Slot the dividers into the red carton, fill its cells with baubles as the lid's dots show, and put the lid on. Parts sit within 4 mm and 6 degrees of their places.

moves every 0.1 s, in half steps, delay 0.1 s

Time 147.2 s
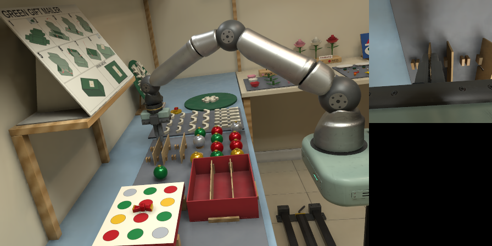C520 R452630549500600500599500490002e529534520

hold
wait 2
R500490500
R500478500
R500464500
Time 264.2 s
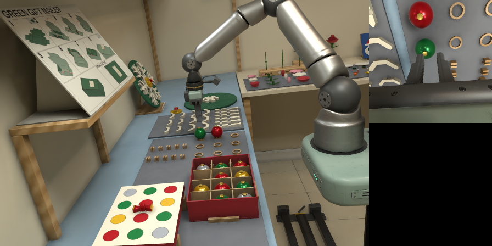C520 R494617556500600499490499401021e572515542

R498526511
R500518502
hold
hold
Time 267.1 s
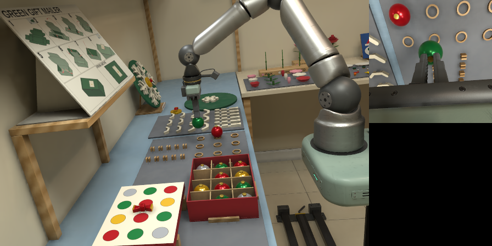C520 R492607535500600500490500401009e573507531

R498502394e486484462
R498502396e484486462
R496502395e482488463
R496500395e481492463
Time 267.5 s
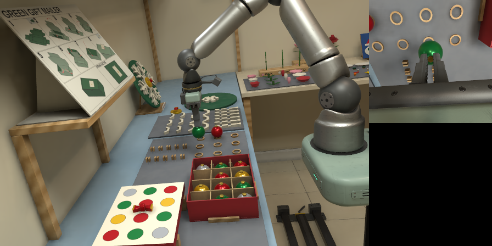C520 R492607512500600500490500401009e570504522

R498500394e479494465
R498500396e477496466
R498502394e473498467
R496502395e469502467
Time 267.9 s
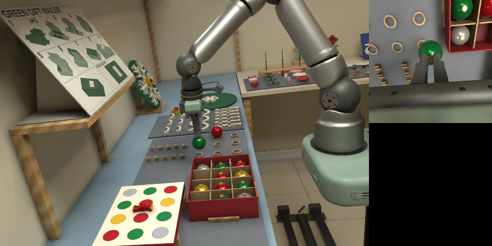C520 R491607489500600500490500401009e565503514

R496502397e467504468
R497500403e467506468
R499500411
R499500433
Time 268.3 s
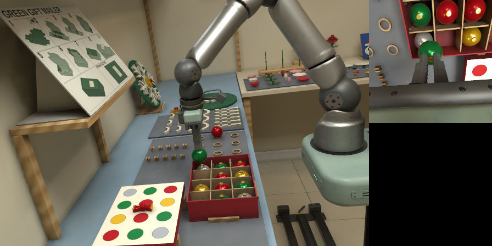C520 R490608467500600500490500401009e558503507

R498500458
R498500482
hold
hold
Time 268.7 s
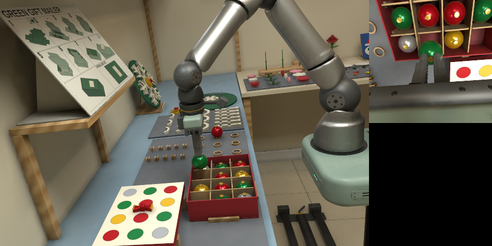C520 R490608462500600500490500401009e556504505

R500500500
R500502500
R500510500
R500520500
R500536500
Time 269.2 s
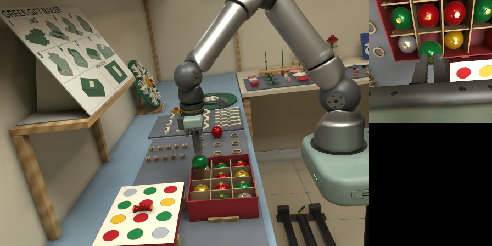C520 R490609462500600500490500401009e555505505

R500550500
R500554500
R500550500e471522506
R500538500
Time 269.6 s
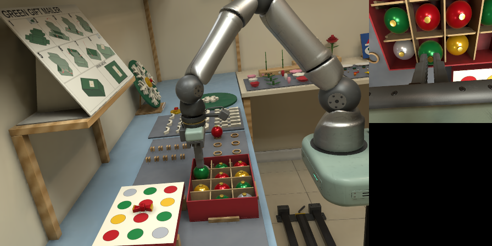C520 R490620462500600500490500401009e549509506

R498526500
R500514500
R500506500500500500512
hold
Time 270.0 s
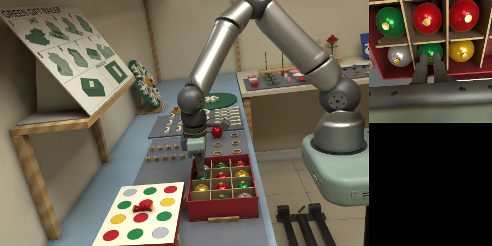C520 R490625462500600500490500401009e546510506

hold
hold
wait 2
R500484500
R501468506
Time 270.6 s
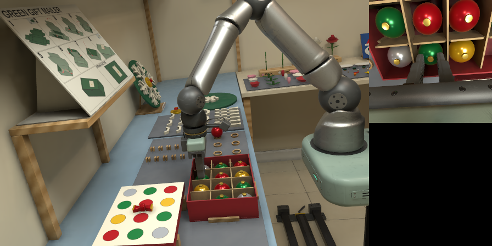C520 R490624462500600500490500401021e547510506

R508458529
R514460558
R519474586
R522490600e550486539
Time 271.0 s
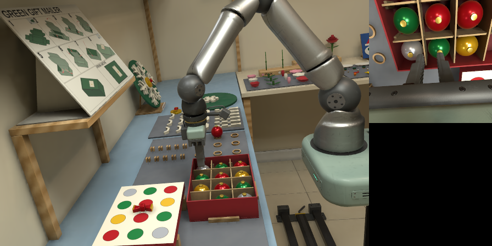C520 R492616471500600500490500401021e557505509

R523498606e547490542
R523500608e546490536
R523500608e543492532
R523498608e543496530
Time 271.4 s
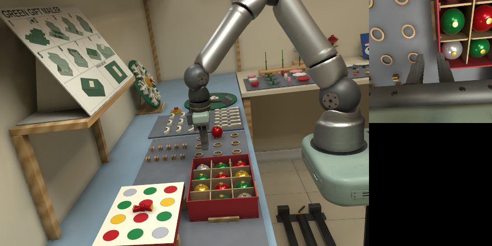C520 R497615494500600500490500401021e568502518

R525500609e540498529
R525500607e536500530
R523500608e533504532
R523498608e531508533
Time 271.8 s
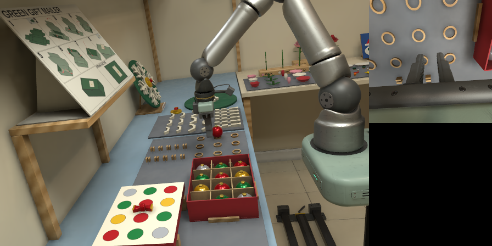C520 R503615518500600500490500401021e576503525

R523498608e529510533
R523498608e527512535
R522500602e523514534
R520502592e519514533
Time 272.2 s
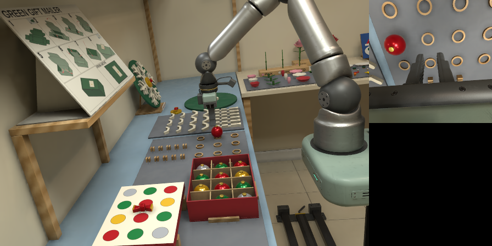C520 R508615541500600500490500401021e582505533

R515508568e512514528
R511518545
R505526524
R502528510
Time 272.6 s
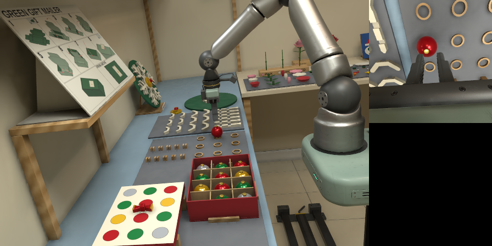C520 R511618555500600500490500401021e584508538

R501516504
R500504500
hold
hold
